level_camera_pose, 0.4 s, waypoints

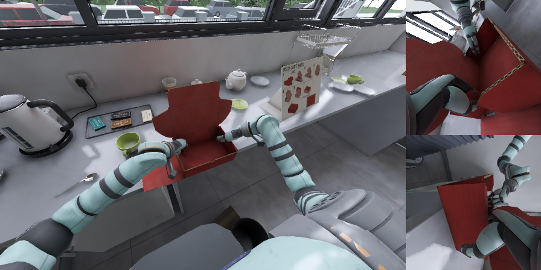R 121 486 424, -29 78 56, -91 -4 -42, 32, tips 12 17 105, 17 61 106, 4 61 105. L -76 487 343, -9 94 33, -63 21 -75, 1, tips 14 -36 103, 18 -49 105, 5 -51 104. Base. Head -25 42. Camera 1380, 3 74 67, 100 -5 0
R530622356471578556409496458032t500500500i500500500m500500500 L481622336491594533437521425001t500500500i500500500m500500500 B500500500 E500500

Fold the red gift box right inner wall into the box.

R530622356471577556409496459021t500506500i500493500m500495500 L481622336491594533437521425000t500498499i500501499m500502499
